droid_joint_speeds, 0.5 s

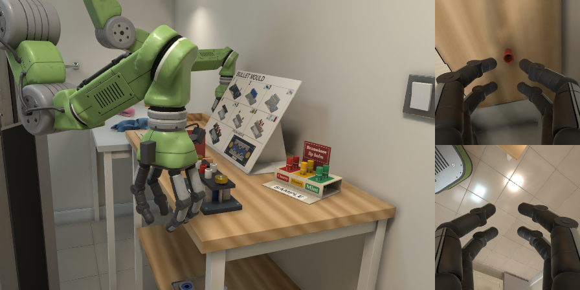R joints 25 20 -7 104 109 161 110, 463 -374 75, 0 0 -100, 90 -44 0, 28, tips 18 -22 147, 18 22 147, -18 22 147, -18 -22 147. L joints 45 23 37 34 142 114 -70, 459 577 52, 0 0 -100, 97 23 0, 28, tips 18 22 146, 18 -22 146, -18 -22 146, -18 22 147. Torso joints 826. Base. Camera 601 -901 346, -11 96 -26, 99 12 4

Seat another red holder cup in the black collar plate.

[0.00, 0.00, 0.00, 0.00, 0.00, 0.00, 0.00, 0.77, 0.000, 0.000, 0.000, 0.000, 0.000, 0.000, 0.000, 0.000, 0.000, 0.000, 0.000, 0.000, 0.00, 0.05, -0.11, -0.02, 0.06, -0.12, 0.06, 0.78, 0.000, 0.000, 0.000, 0.000, 0.000, 0.000, 0.000, 0.000, 0.000, 0.000, -0.003, 0.000, 0.000, 0.000, 0.000, 0.000]
